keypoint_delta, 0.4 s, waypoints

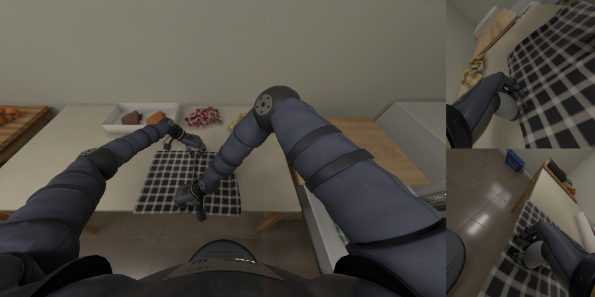R -151 654 204, -1 100 0, -100 -1 1, 24, tips 15 28 124, 21 67 126, 4 66 126, -13 66 121, -28 69 109. L -147 656 476, 1 100 0, -100 1 1, 18, tips 15 -33 123, 21 -65 124, 4 -67 124, -13 -68 121, -28 -71 109. Base. Head 0 52. Camera 1470, 0 79 62, 100 0 0

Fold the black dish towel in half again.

R500501501504500500494500500t500495501i500499500m500500500r500500500l500499500 L500502500481499501519499501t500513503i500492502m500493503r500497500l500497500 B500500500 E500500
